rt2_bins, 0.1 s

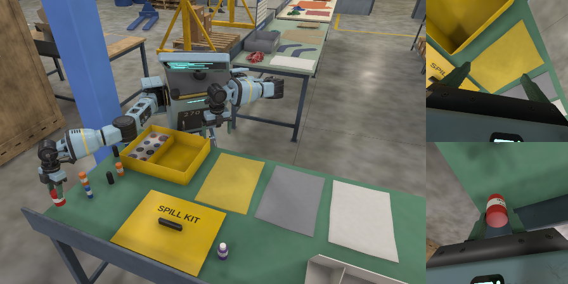R 470 -744 122, 14 -16 -98, 72 69 -1, 43. L 432 -8 248, 0 0 -100, 0 100 0, 110. Base. Camera 1466 -350 996, -77 24 -59, 30 95 -1

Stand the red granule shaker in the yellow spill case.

0 121 139 137 128 128 128 168 128 128 128 128 128 128 0 128 128 128
